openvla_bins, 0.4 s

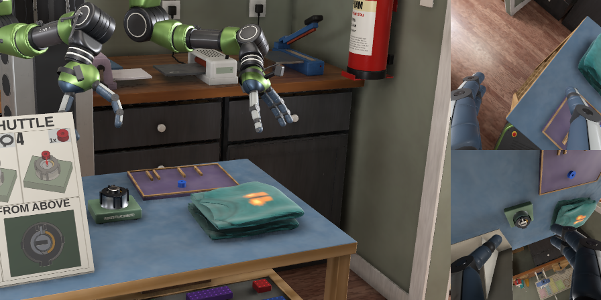R -283 -51 1563, 34 94 -6, 92 -32 24, 80, tips 0 -49 146, 12 48 147, -12 48 147. L 120 -69 1822, 38 92 -6, -52 16 -84, 126, tips 0 75 145, 12 -74 147, -12 -74 147. Base. Camera 1497, 3 -95 -32

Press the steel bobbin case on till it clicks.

done
